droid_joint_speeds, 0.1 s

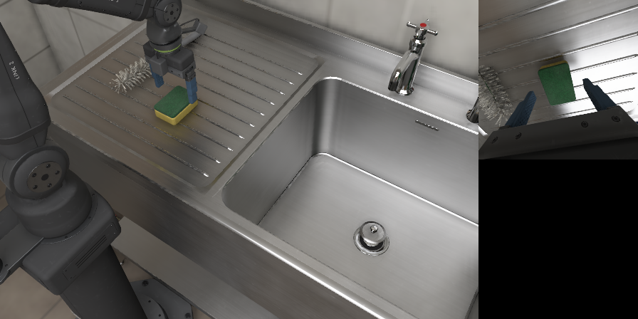R joints 9 12 114 0 54 -9, 381 -56 340, 0 0 -100, 0 -100 0, 94. Camera -200 -688 1084, 50 39 -77, 58 -81 -4

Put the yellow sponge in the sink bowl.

[0.01, 0.06, 0.05, 0.00, -0.11, -0.01, 0.15]
